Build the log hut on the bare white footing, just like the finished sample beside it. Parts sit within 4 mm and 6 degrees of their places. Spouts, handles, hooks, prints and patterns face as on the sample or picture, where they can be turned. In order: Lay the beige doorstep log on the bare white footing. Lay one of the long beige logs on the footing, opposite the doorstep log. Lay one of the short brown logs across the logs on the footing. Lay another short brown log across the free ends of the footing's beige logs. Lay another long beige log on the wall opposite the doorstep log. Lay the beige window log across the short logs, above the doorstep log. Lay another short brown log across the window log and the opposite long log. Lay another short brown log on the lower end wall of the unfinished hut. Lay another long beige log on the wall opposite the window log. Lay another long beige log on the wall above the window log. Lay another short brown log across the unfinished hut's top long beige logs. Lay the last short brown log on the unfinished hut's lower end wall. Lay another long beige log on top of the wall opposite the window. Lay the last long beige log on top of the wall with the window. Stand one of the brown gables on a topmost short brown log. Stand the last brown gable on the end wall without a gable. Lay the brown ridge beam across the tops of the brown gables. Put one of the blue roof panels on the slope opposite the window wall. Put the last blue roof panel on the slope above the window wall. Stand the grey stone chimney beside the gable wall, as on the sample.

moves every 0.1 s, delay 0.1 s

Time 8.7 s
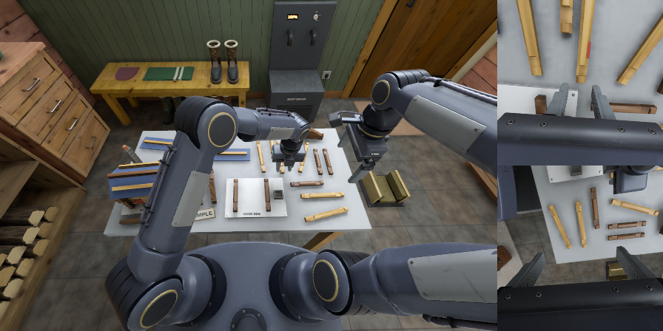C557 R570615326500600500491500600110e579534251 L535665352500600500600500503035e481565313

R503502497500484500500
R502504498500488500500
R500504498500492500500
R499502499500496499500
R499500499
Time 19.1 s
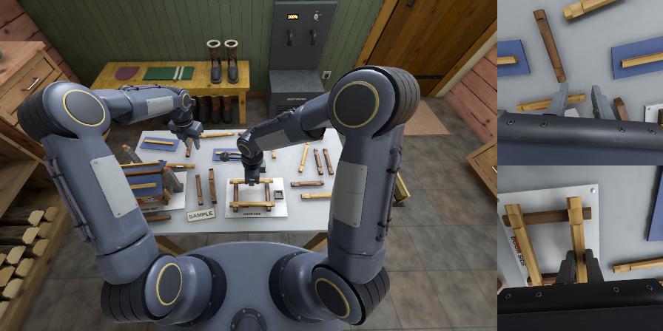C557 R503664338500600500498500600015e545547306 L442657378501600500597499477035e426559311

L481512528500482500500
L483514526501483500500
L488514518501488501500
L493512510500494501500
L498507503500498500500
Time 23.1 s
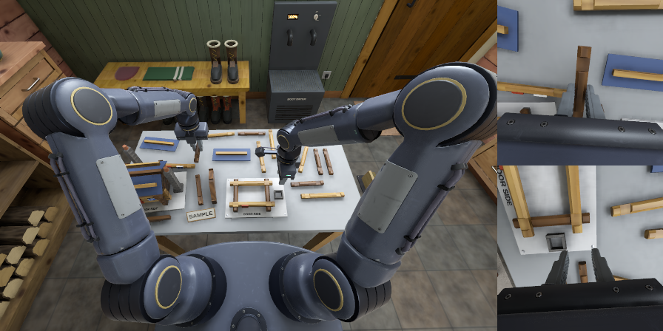C557 R536659339500600500496500600034e569542296 L453657367500600500600500503016e431552306

R548508501500499499500 L533494462
R545511501500499499500 L534496460
R530512500 L534498460
R515510500 L533500461
R505506499 L532502461
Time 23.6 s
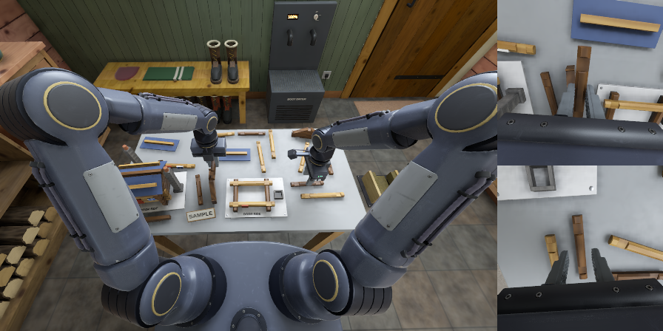C557 R558665340500600500494500600034e577545295 L473655345500600500600500503016e438544298

R501502500 L532504461
L530508465
L526512469
L517513479
L509511489
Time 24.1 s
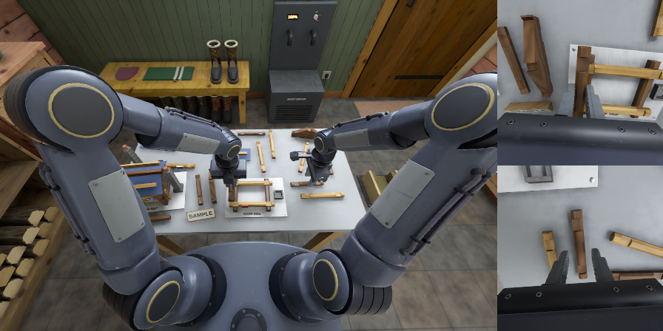C557 R558666340500600500494500600034e576545296 L488660328500600500600500503016e448542296

L503506496500501499500
L500502498
hold
hold
R500499499
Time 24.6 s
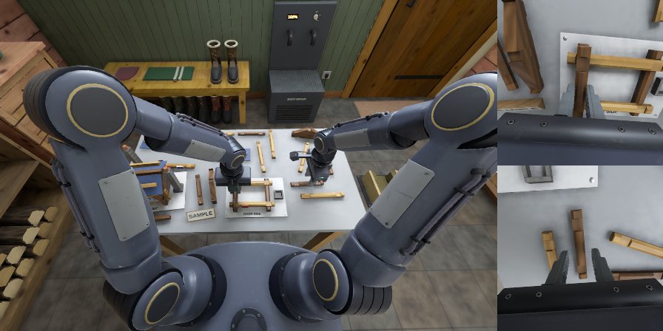C557 R558666340500600500494500600034e576545296 L488662327501600500600499502016e449542297

hold
hold
L499500500
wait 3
R500506499 L500503499500499500500
R500513499 L500507499
R499517499 L500508499
R499515500 L500508499
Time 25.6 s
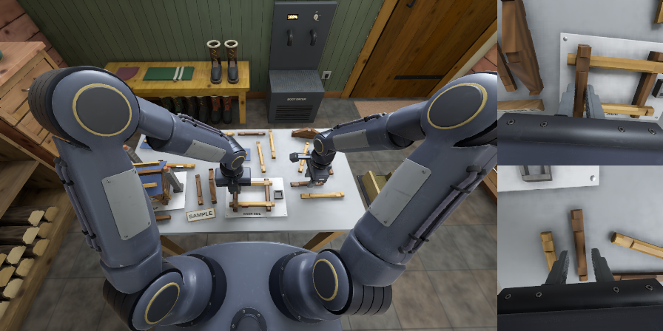C557 R559669340500600500495500600034e576547299 L488664327500600500600500503016e450543299

R499511499 L500506499
R500506499 L499503499
R500503499
hold
hold
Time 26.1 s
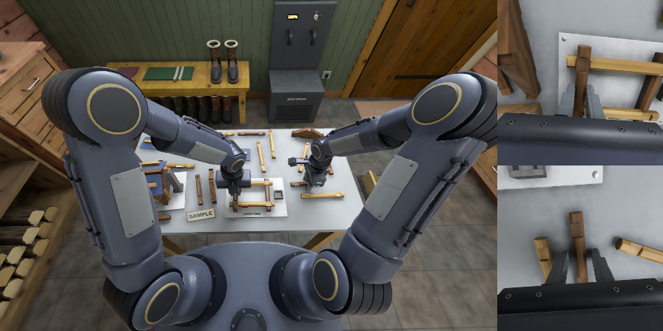C557 R558674340500600500494500600034e576549302 L488666327500600500600500503016e451544300

R499499499500500500465 L500500499500500500513
hold
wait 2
R500499500
hold
hold
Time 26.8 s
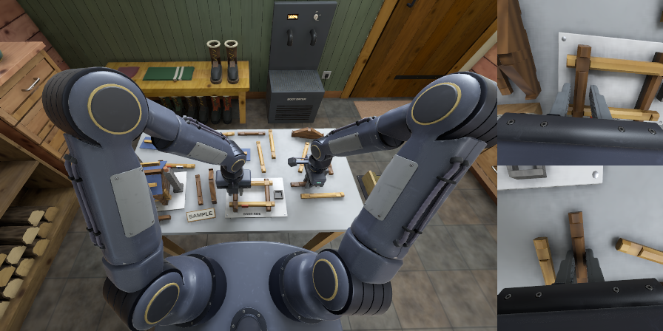C557 R558674340500600500494500600015e576549302 L488666327500600500600500503029e451544300

hold
R499498499 L499498499
R498493498500501500500 L498492500500501500500
R496488498500504500500 L496485502499503500500
R492484497501509500500 L489480506498509500500
R487483495500514500500 L482480509497514500500
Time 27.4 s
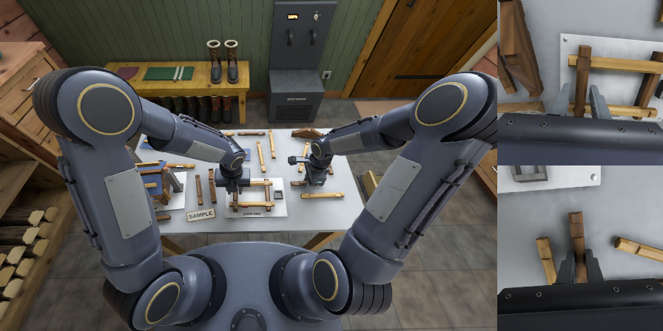C557 R557670340500600500501500600015e575546299 L486661328500600498600500496029e446543297

R484486494500517500500 L477484511497517500500
R483489494500518500500 L476489512496519501500
R483491494500519500500e484493495 L476493513496519501500
R483492494500519500500 L476495513496519502500
R483493494500519500500 L476497512496519502500
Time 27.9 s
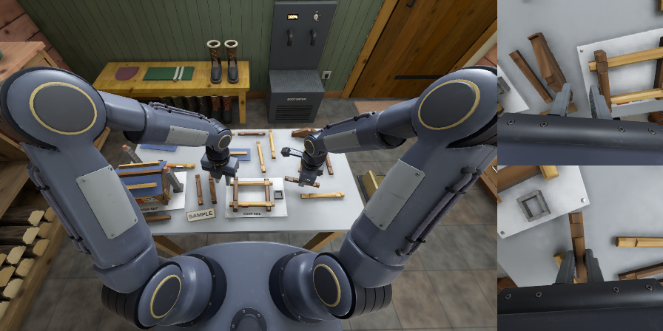C557 R549664337500600500531500595015e568542295 L475656334498600492594499466029e436544298

R484494494500519500500 L476499512496520502500
R483495494500519500500 L475500513497520502500
R483495494500519500500 L475501513497519503500e489509508
R483496494500519500500 L475501513497519503500
R484497494500518500500 L476502513497519503500
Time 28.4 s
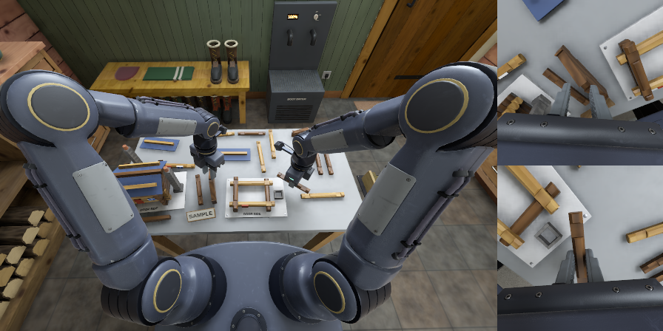C557 R540661334500600500562500578015e561539293 L462655342490599487576499435029e430548301

R484497494500518501500 L475502514498519503500
R484497494500519501500 L476503514498519504500
R483497494500519500500 L476504514498519504500
R483498494500518500500 L476504514498519504500
R484499494500519500500 L475505513499519504500
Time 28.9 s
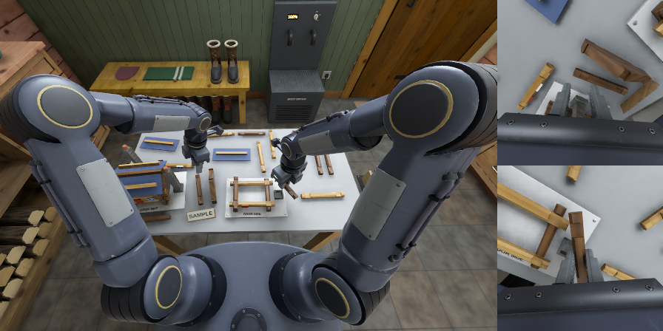C557 R531660332500600500586500552015e554538291 L449657349480597488549499413029e427552305

R484499494500519500500 L475505514499519504500
R484500494500519500500 L475506514499519504500
R484500494500518500500 L476506515499519504500
R484501494500518500500 L477507514500519504500
R485502495500516501500 L479508513500517504500
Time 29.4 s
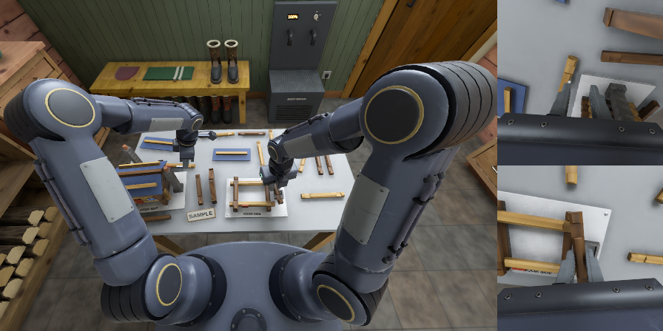C557 R522660329500600500598500519015e545537290 L435661357470595495515499401029e424555307

R490504496500512501500 L484508509500512503500
R494504497500508500500 L490507506501508502500
L496504502501504501500
R500500499
L501499499
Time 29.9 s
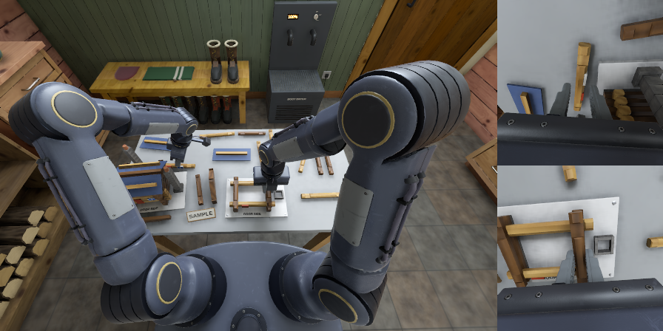C557 R518662327500600500600500503015e542538291 L429664361466594501498500400029e423557308

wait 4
L501499499
hold
hold
hold
R500503499500501500500
R500507499
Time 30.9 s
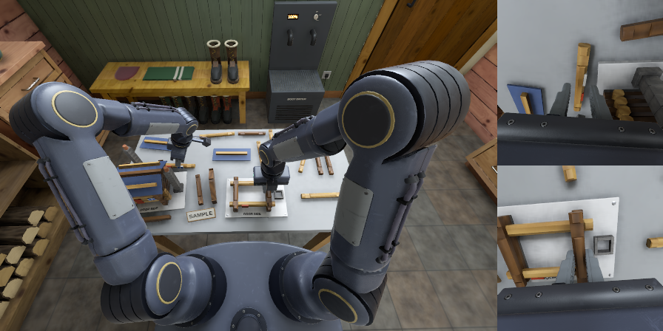C557 R518662327500600500600500503015e541538291 L429664361466594501498500400029e423557308

R500509499
R501508499
R501505499
R500503499500500501519
R500502499
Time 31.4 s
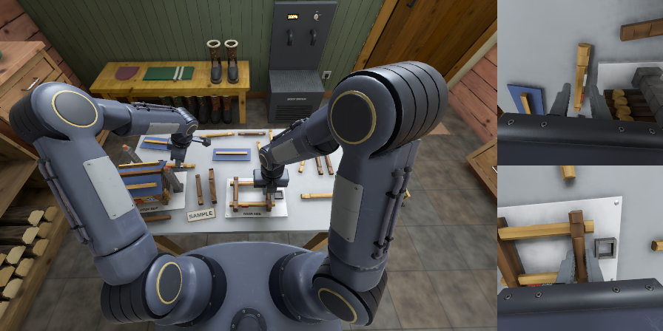C557 R518666327500600500600500503015e540540294 L429664361466594501498500400029e423557308

hold
hold
hold
hold
R500498500
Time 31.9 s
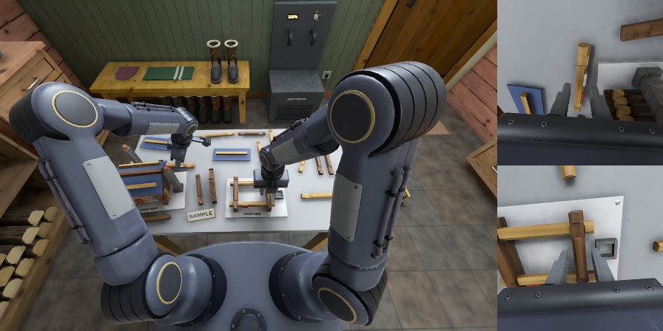C557 R518667327500600500600501503034e540540294 L429664361466594501498500400029e423557308

R500492501
R500485505
R499481518500499500500
R497480533500498500500
R496487545500497500500
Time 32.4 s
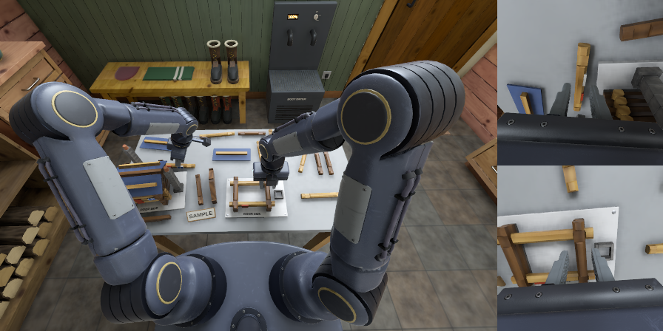C557 R518659336499600500600501504034e543539293 L429664361466594501498500400029e423557308

R496496551500497500500
R495504554501497500500
R495508554501497500500
R495511551500496500500
R497513545500497500500
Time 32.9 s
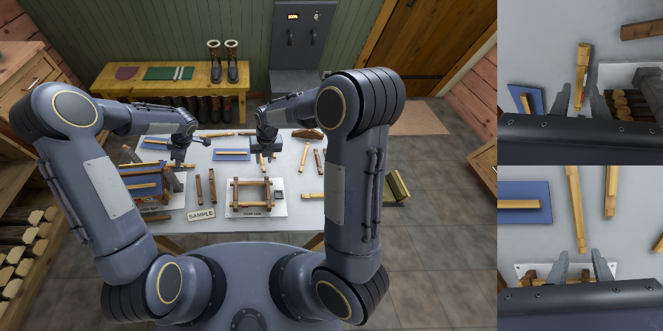C557 R515662366500600499599500511034e539551310 L429664361466594501498500400029e423557308

R497512532501498500500
R498509519
R499504508
hold
hold
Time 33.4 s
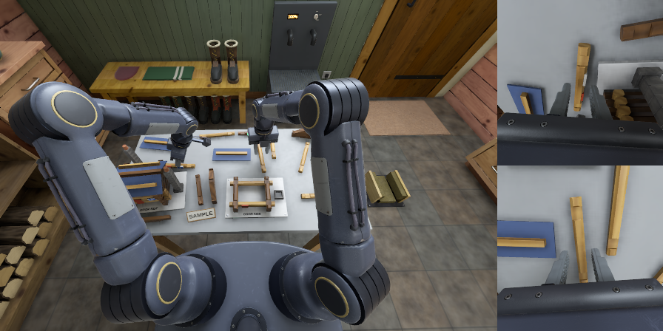C557 R514665374500600500599500512034e537558316 L429664361466594501498500400029e423557308

hold
hold
R501499499
hold
R501499499
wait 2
R501506499
R501513500
R500517500
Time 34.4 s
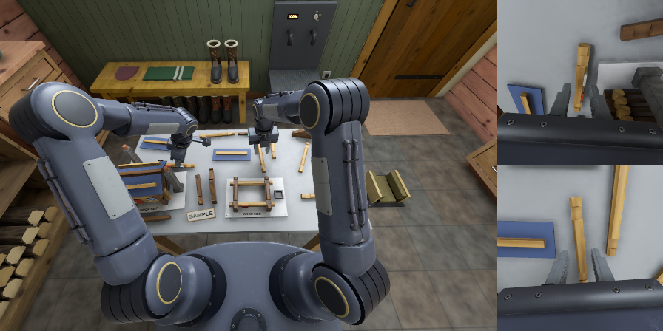C557 R514667374500600500599500512034e537560317 L429664361466594501498500400029e423557308

R500516499
R500511499
R500506499
R500503499
hold
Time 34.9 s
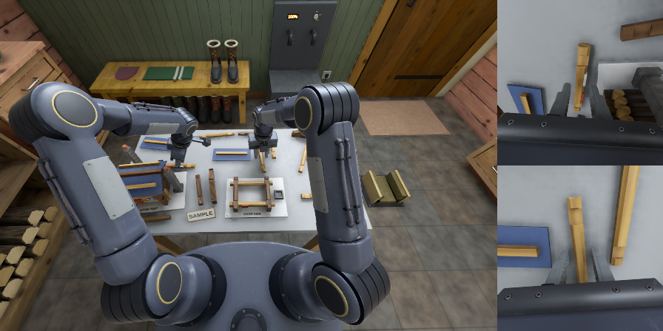C557 R514674374500600500599500512034e536563319 L429664361466594501498500400029e423557308

hold
R501499499500500500465
hold
hold
hold
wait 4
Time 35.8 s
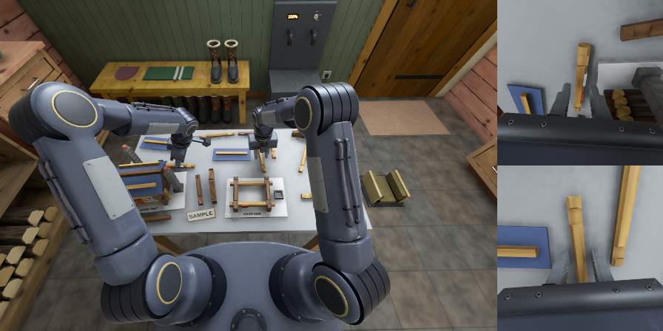C557 R514674374500600500599500512019e536563319 L429664361466594501498500400029e423557308

hold
hold
R500498499
R500492499500499500500
R500483498500497500500
R498474493500492500500
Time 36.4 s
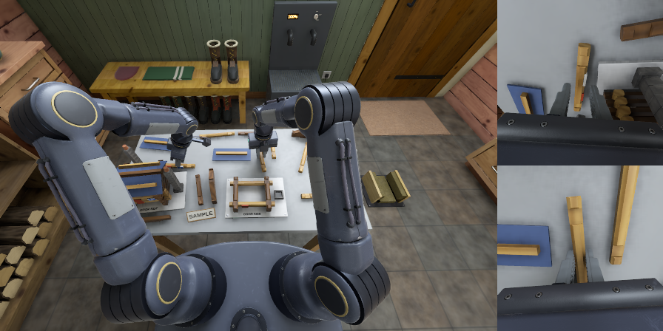C557 R514671374500600500599500514015e537561318 L429664361466594501498500400029e423557308

R497469488500487500500
R496472484500483500500
R496479483500482500500
R496485483500481500500
R495489482500481500500
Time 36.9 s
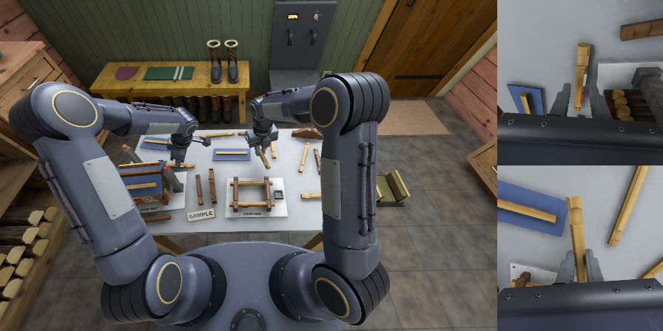C557 R512658366500600500590500543015e541552311 L429664361466594501498500400029e423557308

R495492482500481500500
R495494482500480500500
R496496483500480500500
R496497483500481500500
R495498483499481500500
